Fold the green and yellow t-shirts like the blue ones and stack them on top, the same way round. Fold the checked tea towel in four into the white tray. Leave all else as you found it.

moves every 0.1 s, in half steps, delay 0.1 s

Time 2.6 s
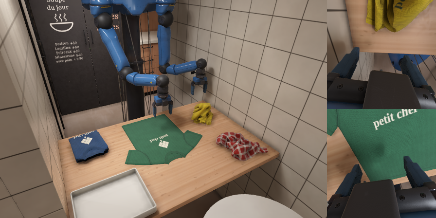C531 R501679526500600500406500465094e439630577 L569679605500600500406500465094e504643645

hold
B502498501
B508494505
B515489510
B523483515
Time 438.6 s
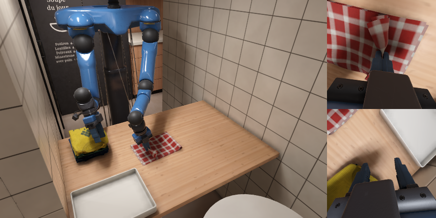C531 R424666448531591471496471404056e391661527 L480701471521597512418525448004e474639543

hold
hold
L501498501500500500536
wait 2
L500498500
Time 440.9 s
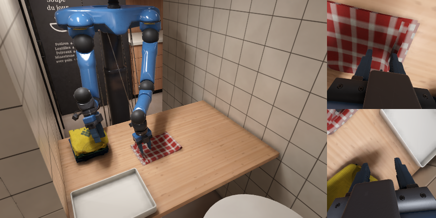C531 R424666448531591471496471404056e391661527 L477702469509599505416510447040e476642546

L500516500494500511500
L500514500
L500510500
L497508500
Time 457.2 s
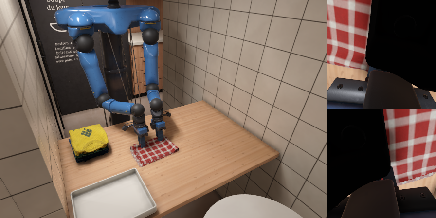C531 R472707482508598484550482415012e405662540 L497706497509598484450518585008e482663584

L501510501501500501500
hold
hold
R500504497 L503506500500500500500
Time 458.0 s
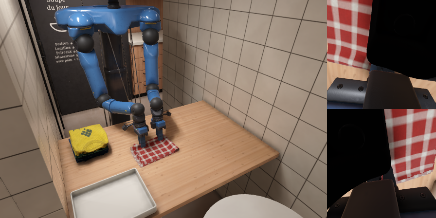C531 R472704481509598481550479416011e405662540 L498704496510598481450521584006e482663585

R504464493489500497500 L504466493489500497500
R504464493489500497500 L504464493489500497500
R506466492490500496500 L504464493490502496500
R504468490492500497500 L506468492490502496500
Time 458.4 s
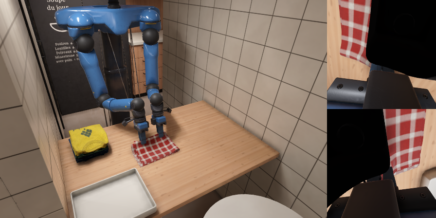C531 R473696479512596473549471418011e405662541 L499696495512596473451529582006e482663586

R503474492492500497500 L503474492492500497500
R503480494493500498500 L503480494
R501488499 L501486499496500499500
R501492499497500500500 L501492499
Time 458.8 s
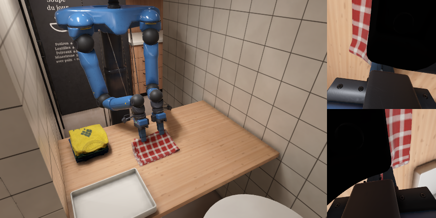C531 R474692478513594469549467419011e405662541 L499691493514594469452534581005e482663586

R500498500
hold
hold
hold
hold
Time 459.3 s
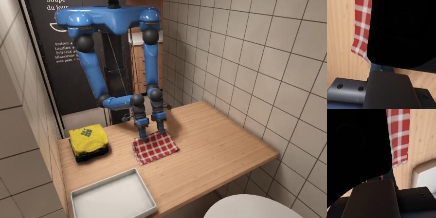C531 R474691478513594468549466420011e405662541 L500691493514594468452535581005e482663587

hold
R501492496499500499500 L501494496497500500500
R504484490496500499500 L504484490496500499500
R509474483492500497500 L509472483492500497500
R513464476487500496500 L513464476487500496500
R516454471485500495500 L515456472486500494500
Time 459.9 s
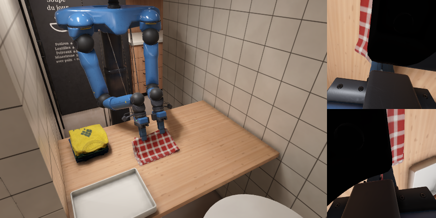C531 R475687475515592464548462421011e407662540 L501687490515592464452539579005e482663585

R518450469483502494500 L516450468486500494500
R516448468483502494500 L518448466483500494500
R516448468486500494500 L516448468483500494500
R515450469486500494500 L513450471486500494500
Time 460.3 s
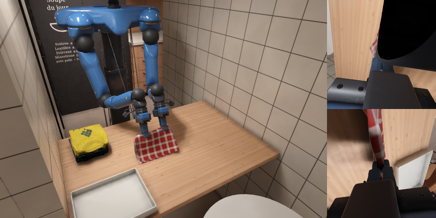C531 R479676468518586453546450426011e411660537 L505676483519586453454550574005e483662581

R513454471486500494500 L512454472487500496500
R510452471486500494500 L512452472485500495500
R510450471487500493500 L512450469485500495500
R510450471487498493500 L512448469486500494500
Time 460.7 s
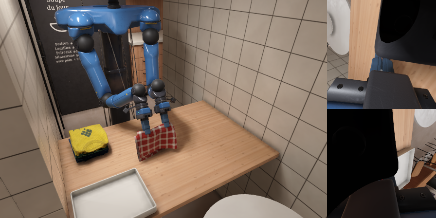C531 R482666461522580445544441432011e414658534 L507666477522580444456559568005e484660576

R509450469487498493500 L510448471487500496500
R506454472489500494500 L506454472487500496500
R506458475490500496500 L505460476489500497500
R505470482493500496500 L503470483492502497500
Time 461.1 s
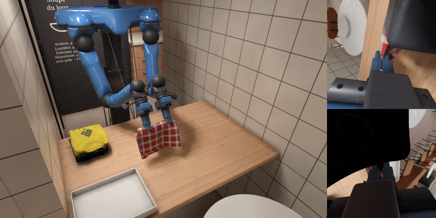C531 R484655455526574438541433438011e416656531 L509655470525574437459567562005e485658571

R503480489494500497500 L503480489
L501490496497500500500
hold
hold
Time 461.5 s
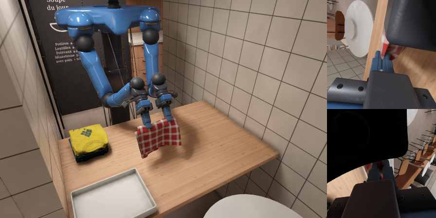C531 R484651452527571436540431440011e417656530 L510651468525571434459569560005e485657570

hold
hold
hold
hold
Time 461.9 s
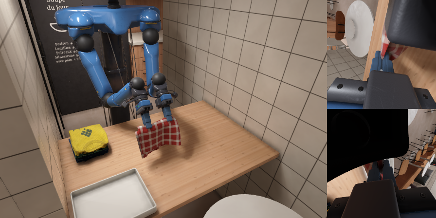C531 R484652452527572436540431440011e417656530 L510651468525571434459569560005e485657570

hold
hold
B500496497
B501485488
B501471476
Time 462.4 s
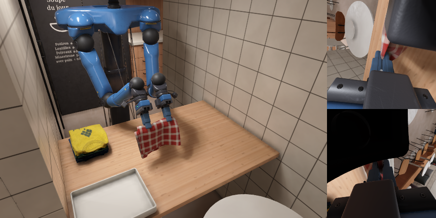C531 R481651451526571435540431440011e414656529 L507651466524571434460569560005e482657568

R490500496501500499500 B501462468
L486498491501500496490 B501461467
L490498496 B501470475
B500486488
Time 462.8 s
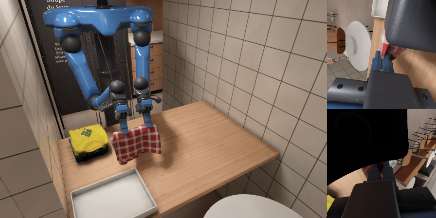C531 R450652437521572434533431435011e394656522 L477651449519571433467569564005e465657554

hold
L521498513499500504500
hold
L497500497
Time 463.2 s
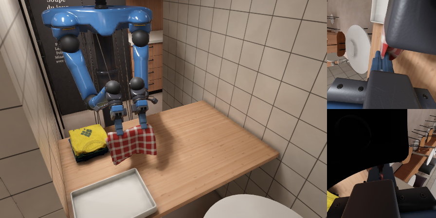C531 R454651439520572433534431436011e394656523 L481651452518571432466569564004e465657555

hold
R489500494
hold
hold
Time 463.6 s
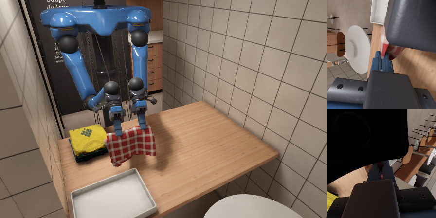C531 R450652437520572433533431436011e393656522 L478651450518571432467569564004e465657554

hold
hold
hold
hold
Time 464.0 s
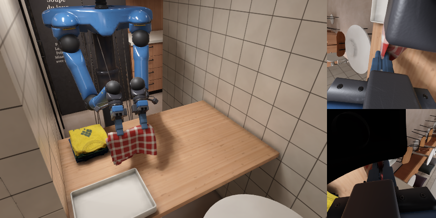C531 R452651438520572433533431436011e393656522 L479651451518571432466569564004e465657554

hold
hold
hold
hold
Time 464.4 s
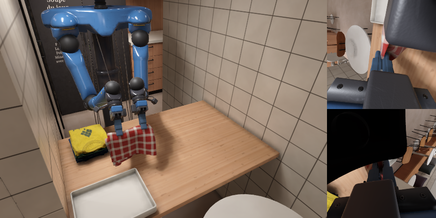C531 R452651438520572433533431436011e393656522 L479651451518571432466569564004e465657554

hold
hold
R500502500 L500502500
R500512500e500514500 L500512500e500514500
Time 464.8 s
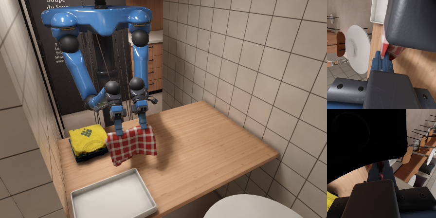C531 R451652438520572433533431436011e393656522 L479652450518571432466569564004e465657554

R500526500e500528500 L501526501e500528500
R500534500e500536500 L500534500e500536500
R500530500e501532499 L500530500e499532499
R499516501e501520499 L499516501e499520499
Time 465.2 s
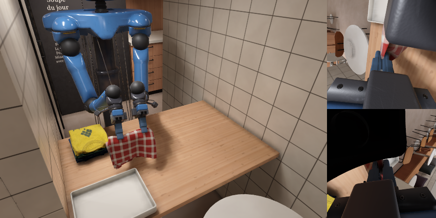C531 R452658438520572433533431436011e393663522 L479658450518571432466569564004e465664554

hold
hold
hold
R500502500
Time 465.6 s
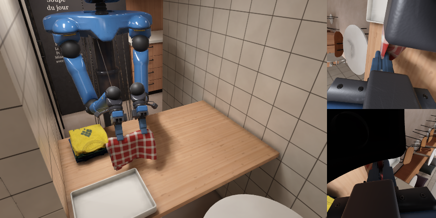C531 R451659438520572433533431436011e393663522 L479659451518571432466569564004e465665554

hold
hold
L500500500
hold
